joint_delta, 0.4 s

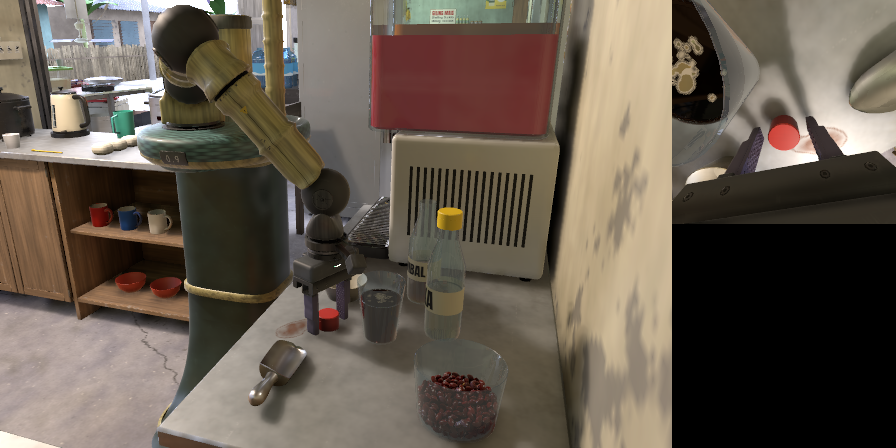R joints -30 74 39 91 -66 40 -143, 366 428 14, -1 1 -100, 90 -44 -1, 60. Torso joints 792. Camera 1114 689 465, -90 -29 -33, -31 95 0

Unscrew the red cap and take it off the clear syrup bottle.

R509478511515512510494500
